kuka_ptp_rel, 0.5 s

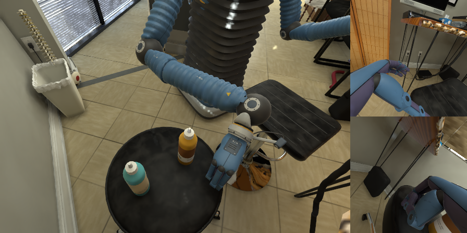R joints 29 41 -20 92 -13 -86 82, 779 -616 592, 22 -32 -92, 35 -86 38, 0, tips 22 47 90, 15 43 143, 6 34 81, -9 32 71. L joints 26 16 -11 111 47 -67 45, 733 87 721, 3 -81 -58, -100 -6 3, 116, tips 15 27 139, 23 -111 142, 6 -111 142, -11 -111 137. Torso joints 236. Camera 840 -801 1090, -54 30 -78, 48 88 1

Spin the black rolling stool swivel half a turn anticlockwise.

R: PTP_REL {A1 -8.90, A2 3.20, A3 2.01, A4 12.49, A5 1.80, A6 -3.01, A7 1.02}
R: SET_index({index_x 0.0, index_y -1.0, index_z -0.4})
L: PTP_REL {A1 0.08, A2 0.02, A3 0.03, A4 0.05, A5 0.01, A6 -0.07, A7 0.06}
